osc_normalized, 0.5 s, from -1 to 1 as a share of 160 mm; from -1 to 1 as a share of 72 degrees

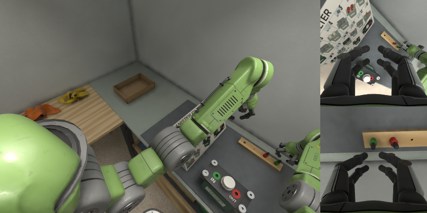R 686 -415 906, 26 -9 -96, 34 94 0, 24, tips 18 -20 146, 18 20 147, -18 20 147, -18 -20 147. L 597 -80 1172, 30 -16 -94, 26 -93 24, 18, tips 19 17 147, 18 -17 147, -18 -17 147, -18 17 146. Base. Camera 105 34 1639, 60 31 -74, 46 -89 0

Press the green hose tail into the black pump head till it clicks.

[-0.018, 0.008, -0.183, 0.000, 0.000, 0.000, 0.62, 0.000, 0.000, 0.000, 0.000, 0.000, 0.000, 0.000, 0.000, 0.000, 0.000, 0.000, 0.000, 0.000, 0.000, 0.000, 0.000, 0.000, 0.000, 0.71, 0.000, 0.000, 0.000, 0.000, 0.000, 0.000, 0.000, 0.000, 0.000, 0.000, 0.000, 0.000, 0.000, 0.000, 0.000]
